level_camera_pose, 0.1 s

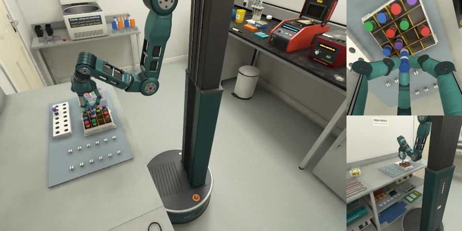R -375 565 715, 0 100 0, 83 0 -56, 13, tips 0 -15 152, 13 8 152, -12 7 152. Base. Camera 705, 0 65 76, 100 0 0
R406641429500600500583500444013t500500500i500500500m500500500 B500500500

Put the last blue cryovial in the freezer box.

R413642428500600501582500443000t500507496i490494494m510494494
